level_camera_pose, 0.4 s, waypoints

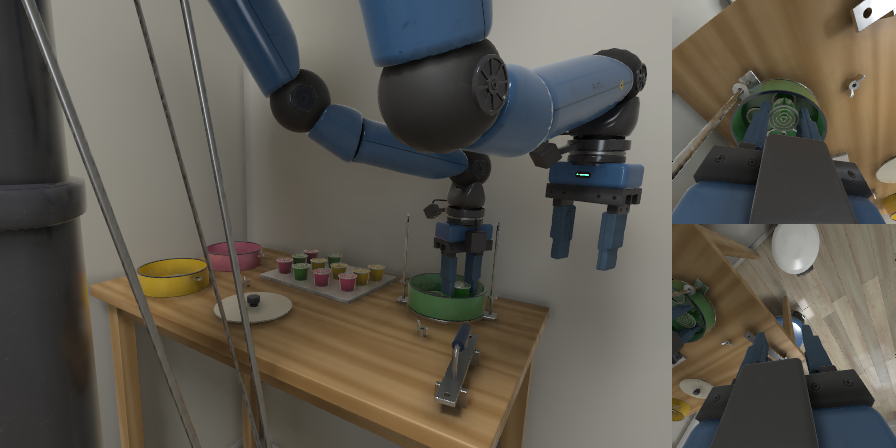R 335 135 524, 0 100 0, 51 0 -86, 50. L 239 254 727, 0 100 0, -95 0 -32, 40. Base. Camera 317, 0 19 98, 100 -2 0
R584534381500600500551500414050 L560563432500600500405500468040 B500500500

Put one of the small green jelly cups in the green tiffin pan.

L560566432500600500405500468038
